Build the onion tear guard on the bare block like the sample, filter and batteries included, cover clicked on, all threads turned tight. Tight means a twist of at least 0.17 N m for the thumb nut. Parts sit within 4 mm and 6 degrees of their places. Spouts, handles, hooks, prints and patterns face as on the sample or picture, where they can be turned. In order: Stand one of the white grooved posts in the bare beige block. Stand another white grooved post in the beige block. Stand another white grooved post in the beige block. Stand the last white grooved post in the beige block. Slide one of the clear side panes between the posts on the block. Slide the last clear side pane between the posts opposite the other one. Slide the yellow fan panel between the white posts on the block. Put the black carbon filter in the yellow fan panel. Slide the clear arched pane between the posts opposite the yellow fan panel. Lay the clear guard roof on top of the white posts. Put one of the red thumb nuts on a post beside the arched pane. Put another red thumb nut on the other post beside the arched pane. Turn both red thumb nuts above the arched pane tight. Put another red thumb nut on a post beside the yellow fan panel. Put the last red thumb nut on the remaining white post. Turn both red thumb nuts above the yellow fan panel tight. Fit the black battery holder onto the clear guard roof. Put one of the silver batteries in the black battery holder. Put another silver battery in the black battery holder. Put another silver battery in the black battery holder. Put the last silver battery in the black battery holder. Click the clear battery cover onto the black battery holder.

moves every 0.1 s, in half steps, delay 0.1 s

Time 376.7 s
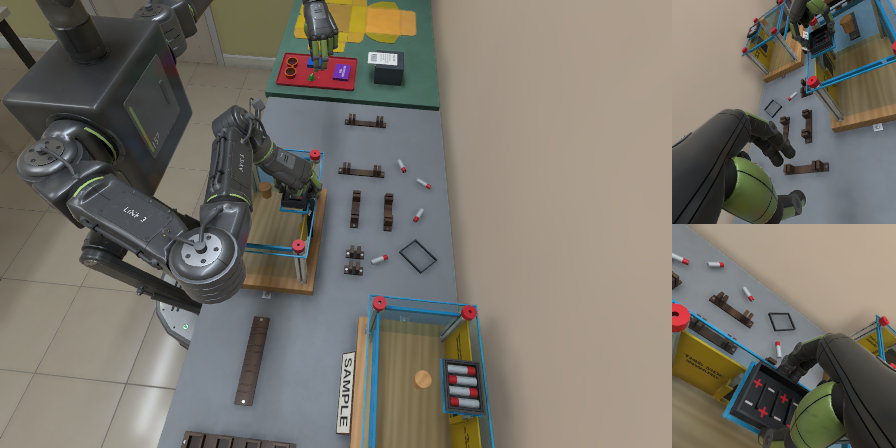C557 R481669382499600500599501490053t515511624i523578626m506579625r489543556l478542551e457618306 L490646477502600492467509594033t515477624i524429626m506429625r490460566l479461560e417616534

hold
R498498498
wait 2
R498498498498500498500
R498498498497500493500
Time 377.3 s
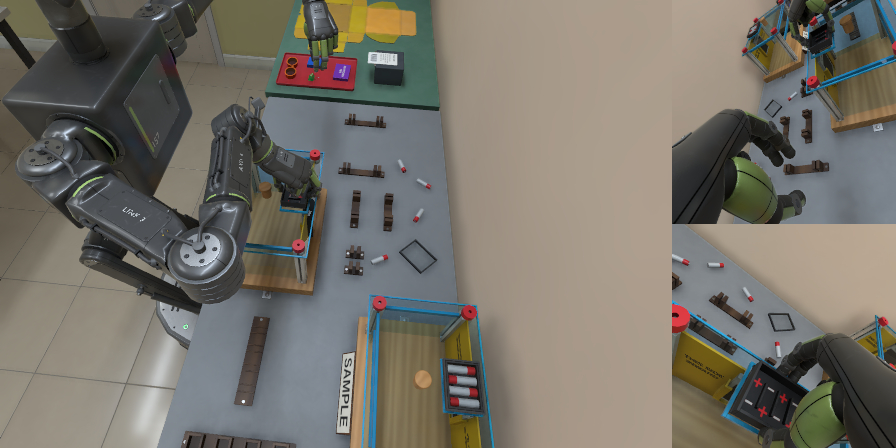C557 R481669381499600501599501490053t515511624i523578626m506579625r489543556l478542551e457618306 L490646477502600492467509594033t515477624i524429626m506429625r490460566l479461560e417616534

R498496498495500491500t500519498i500490498m500492499
R498496498495500491500
R498496498495500491500
R498498498495498491500
